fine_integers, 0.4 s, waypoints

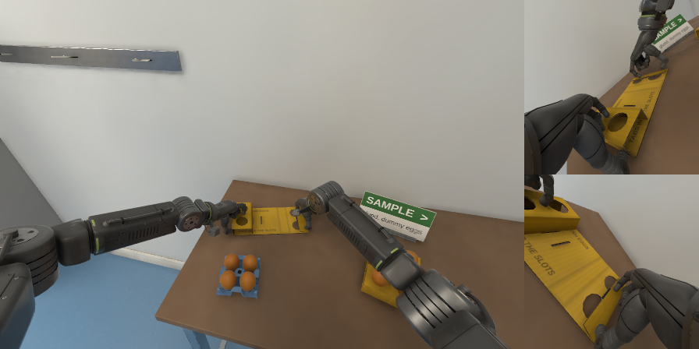R 667 -72 12, -3 -1 -100, 95 31 -4, 38, tips 13 5 96, 13 75 97, 5 37 63, -8 33 55, -18 33 51. L 625 137 25, 18 -30 -94, -83 46 -30, 39, tips 13 -4 96, 13 -75 97, 5 -37 62, -8 -34 55, -18 -33 50. Base. Camera 135 10 570, 81 8 -58, 10 -100 0
66673,-7244,1174,-18370,-25181,403,3842,1283,481,9609,1341,7516,9657,506,3650,6289,-844,3331,5547,-1816,3284,5055,62530,13702,2547,-15258,26835,-5507,3863,1300,-444,9563,1266,-7477,9685,530,-3657,6240,-827,-3406,5532,-1795,-3289,4989,0,0,0

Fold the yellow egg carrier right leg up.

66275,-8289,1674,-18381,-25004,684,3799,1328,431,9583,1484,7294,9727,520,3645,6295,-857,3339,5518,-1817,3282,5021,62457,13451,1073,-15473,27104,-4924,3706,1464,-513,9524,1344,-7159,9924,531,-3659,6249,-836,-3335,5538,-1721,-3284,5022,5,-8,4
